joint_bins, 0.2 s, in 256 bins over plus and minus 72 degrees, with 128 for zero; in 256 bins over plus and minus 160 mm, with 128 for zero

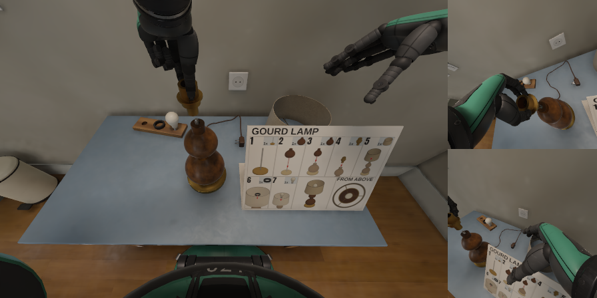R joints 62 95 -33 122 119 -60 31, 422 -241 401, -11 57 -82, 99 17 -1, 96, tips 15 -12 123, 21 106 124, 4 106 125, -13 107 122, -28 104 102. L joints -30 146 70 121 96 -86 100, 420 71 389, -1 1 -100, -94 -34 0, 30, tips 14 -21 124, 24 -66 125, 6 -66 126, -10 -43 56, -22 -42 51. Torso joints 228. Base. Head 0 45. Camera 142 0 550, 60 0 -80, 0 -100 0

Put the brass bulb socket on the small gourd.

128 128 128 128 128 128 128 255 128 128 128 128 128 128 128 128 128 128 128 128 128 128 128 127 128 128 127 129 129 127 40 128 128 128 128 128 128 128 128 128 128 128 128 128 128 128 128 128 128 128 128 128
